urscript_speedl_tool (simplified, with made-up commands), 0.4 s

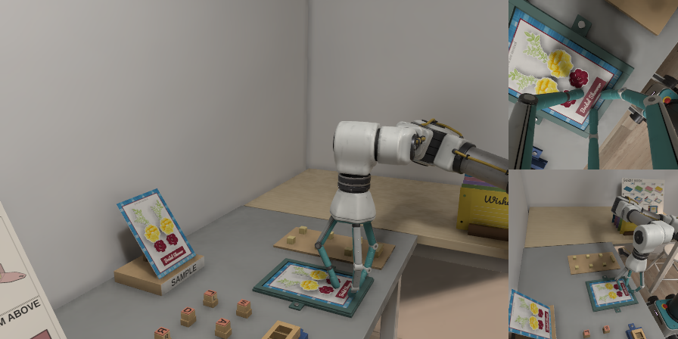R 181 445 805, -1 100 1, 87 1 -49, 31, tips 0 -24 199, 18 11 199, -18 11 199. Base. Camera 464, 0 24 97, 100 1 0

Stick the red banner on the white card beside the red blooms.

speedl(in_tool([0.001, 0.000, -0.033, -0.02, -0.02, 0.00]), a=5)
rq_move(233)
set_thumb([0.000, 0.022, -0.006])
set_index([-0.026, -0.015, -0.007])
set_middle([0.026, -0.015, -0.007])
set_base([0.000, 0.000, 0.000])
